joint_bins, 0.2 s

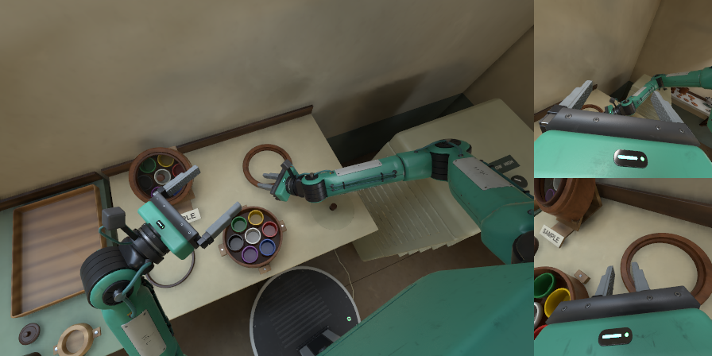R joints 44 40 -86 105 -2 -38 -114, 575 -71 69, 68 45 -58, 56 -83 0, 32. L joints 15 19 1 133 -92 72 -21, 468 109 443, 29 -96 -7, -95 -29 13, 110. Torso joints 787. Camera 279 116 871, 34 -23 -91, -50 -86 3

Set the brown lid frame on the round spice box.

129 123 128 122 129 129 127 75 128 128 128 128 128 128 128 255 128
